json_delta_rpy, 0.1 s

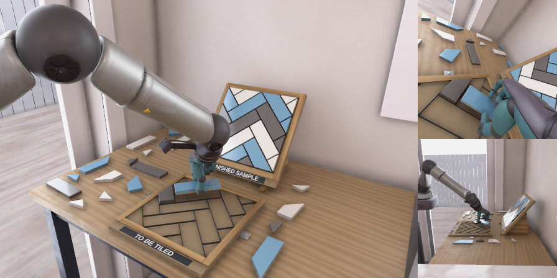R 554 -296 39, -1 1 -100, 82 58 0, 21, tips 17 22 107, 17 71 107, 6 45 63, -10 43 56, -22 42 50. Base. Camera -106 -632 501, 84 38 -40, 41 -91 0

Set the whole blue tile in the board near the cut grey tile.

{"arm": {"grip": 0.06}}
